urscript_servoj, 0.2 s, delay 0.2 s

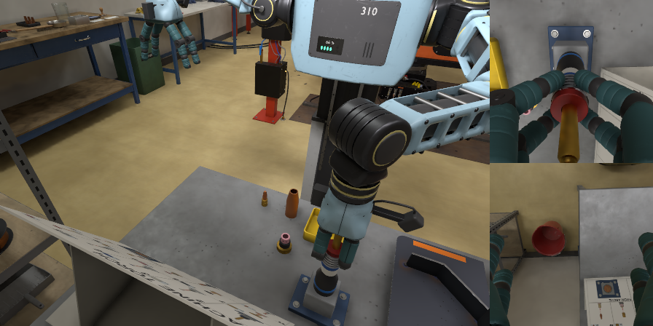R joints 6 108 12 117 -66 98 120, 365 -372 347, 0 0 -100, 0 100 0, 112, tips 19 -66 131, 19 66 131, -19 66 131, -19 -66 131. L joints 81 18 -81 57 -101 91 40, 593 124 163, 0 0 -100, 100 1 0, 7, tips 19 10 131, 19 -13 131, -19 -13 132, -19 12 130. Torso joints 787. Base. Camera 914 136 554, -71 -39 -59, -48 88 0
servoj([0.1069, 1.8796, 0.2106, 2.0390, -1.1490, 1.7026, 2.0862]) # right
rq_move(0) # right
set_thumb([0.019, -0.066, 0.131]) # right
set_index([0.019, 0.066, 0.131]) # right
set_middle([-0.019, 0.066, 0.131]) # right
set_ring([-0.019, -0.066, 0.131]) # right
servoj([1.4085, 0.3108, -1.4052, 1.0031, -1.7646, 1.5852, 0.6915]) # left
rq_move(240) # left
set_thumb([0.019, 0.010, 0.131]) # left
set_index([0.019, -0.013, 0.131]) # left
set_middle([-0.019, -0.013, 0.132]) # left
set_ring([-0.019, 0.012, 0.130]) # left
set_torso([0.787])
set_base([0.000, 0.000, 0.0000])

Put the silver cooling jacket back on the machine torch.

rq_move(192) # left
set_thumb([0.018, 0.024, 0.131]) # left
set_index([0.019, -0.026, 0.131]) # left
set_middle([-0.019, -0.025, 0.132]) # left
set_ring([-0.019, 0.023, 0.131]) # left
set_base([0.000, 0.000, -0.0005])
